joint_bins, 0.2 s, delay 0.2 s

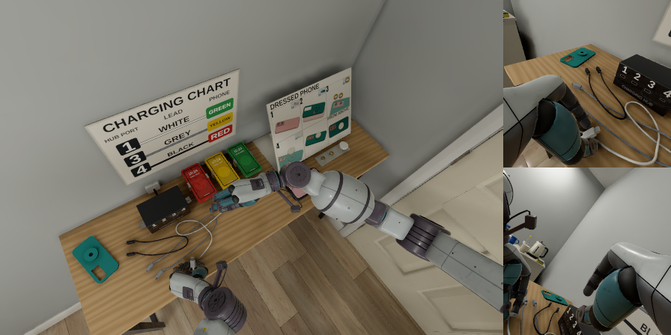R joints 48 22 -39 87 103 -41 -64, 739 95 171, 26 68 -68, 18 66 73, 9, tips 21 37 154, 23 78 155, 9 54 93. L joints 64 55 -85 113 13 -73 148, 672 245 21, 46 -35 -81, -49 -87 10, 9, tips 21 -37 153, 23 -79 155, 9 -54 92. Torso joints 549. Base. Camera 481 244 926, 36 -36 -86, -58 -81 9

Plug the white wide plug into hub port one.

128 128 128 128 128 128 128 19 128 128 128 128 128 128 128 128 128 131 128 124 128 129 128 130 9 128 125 128 129 132 128 128 128 128 128 128 128 128
